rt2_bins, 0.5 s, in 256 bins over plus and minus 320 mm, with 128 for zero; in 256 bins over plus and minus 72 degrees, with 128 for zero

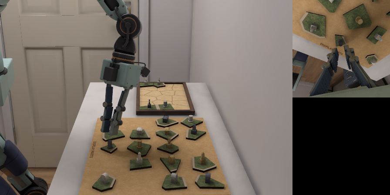R 408 -264 81, -23 -21 -95, 67 -75 0, 20. Base. Camera 331 -1270 553, 16 92 -36, 99 -17 1

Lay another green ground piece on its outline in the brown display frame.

0 128 127 114 128 128 128 211 128 128 128
